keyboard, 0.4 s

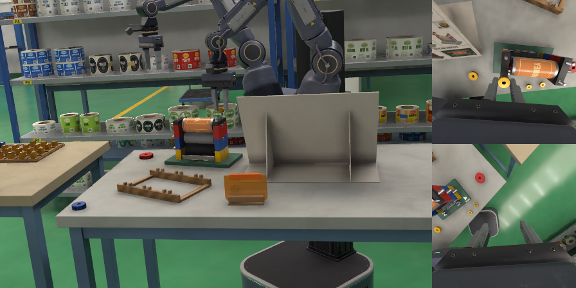R -267 243 2172, 0 100 0, -62 0 78, 70. L -11 367 1870, 0 100 0, -92 0 39, 26. Base. Camera 565, -2 26 97, 100 8 0

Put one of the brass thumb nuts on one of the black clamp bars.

L> f3 w1 x26
